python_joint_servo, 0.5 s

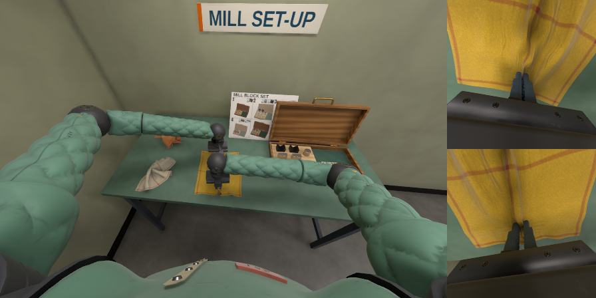R joints 53 26 -86 117 54 -93 84, 525 53 874, 0 0 -100, 8 -100 0, 10. L joints 77 32 -106 100 -106 70 76, 726 68 874, 0 0 -100, -7 100 0, 2. Torso joints 829. Base. Head 3 47. Camera 144 5 1587, 67 4 -74, 5 -100 0
right.servo_j([0.928, 0.456, -1.503, 2.042, 0.946, -1.623, 1.472])
right.gripper.move(0.010)
left.servo_j([1.352, 0.560, -1.842, 1.739, -1.844, 1.222, 1.328])
left.gripper.move(0.002)
torso.move(0.829)
base.move(0.000, 0.000, 0.000)
head.move(0.054, 0.821)

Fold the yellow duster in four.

right.servo_j([0.957, 0.455, -1.466, 2.092, 0.995, -1.680, 1.498])
right.gripper.move(0.006)
left.servo_j([1.392, 0.578, -1.814, 1.782, -1.809, 1.267, 1.335])
left.gripper.move(0.000)
head.move(0.057, 0.818)
